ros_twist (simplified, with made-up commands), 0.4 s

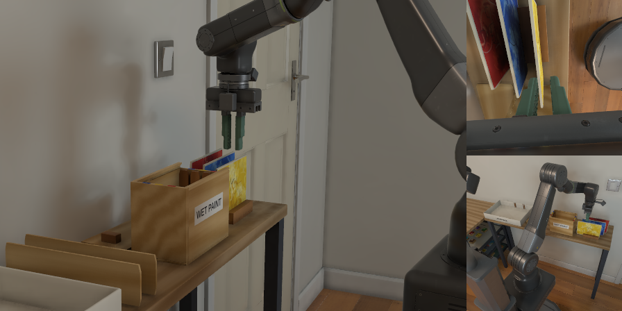R 638 -131 176, 0 0 -100, -99 -17 0, 16. Camera -145 1172 460, 50 -84 -20, -86 -52 2

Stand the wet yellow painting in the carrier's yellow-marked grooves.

twist: {linear: {x: 0.025, y: -0.034, z: -0.031}, angular: {x: 0.02, y: 0.01, z: -0.03}}
gripper: {position: 0.016}
